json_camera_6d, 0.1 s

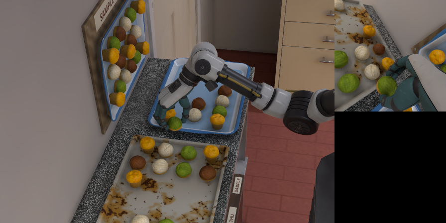R 21 31 1563, 6 77 64, -94 25 -21, 39, tips 15 19 124, 23 74 125, 6 74 125, -10 41 60, -21 41 54. Base. Camera 1112, -6 -77 -64
{"arm": {"position": [0.021, 0.031, 1.563], "rotation": [0.324, 0.587, -0.742, -0.944, 0.254, -0.212], "gripper": 0.039, "thumb": [0.015, 0.019, 0.124], "index": [0.023, 0.074, 0.125], "middle": [0.006, 0.074, 0.125], "ring": [-0.010, 0.041, 0.060], "little": [-0.021, 0.041, 0.054]}, "base": [0.000, 0.000, 0.000]}

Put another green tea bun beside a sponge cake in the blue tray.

{"arm": {"position": [0.020, -0.007, 1.609], "rotation": [0.266, 0.607, -0.749, -0.962, 0.216, -0.167], "gripper": 0.024, "thumb": [0.015, 0.025, 0.123], "index": [0.023, 0.071, 0.124], "middle": [0.006, 0.071, 0.124], "ring": [-0.010, 0.041, 0.060], "little": [-0.021, 0.040, 0.054]}, "base": [0.000, 0.000, 0.000]}
